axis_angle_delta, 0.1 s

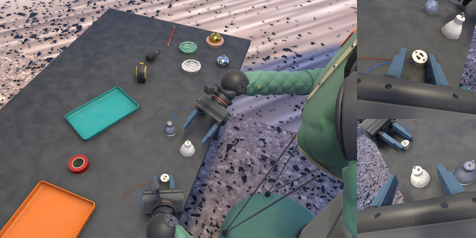R 437 87 72, 22 83 -52, 97 -25 0, 74. L 451 260 15, 52 -74 -43, -82 -57 0, 38. Camera 195 592 816, 33 -55 -77, -85 -52 0

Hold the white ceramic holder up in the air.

right position: 0.0 0.0 0.0
left position: 0.0 -0.1 0.1; rotation: 0.87 -0.50 -0.06 0.1; gripper: 0.0
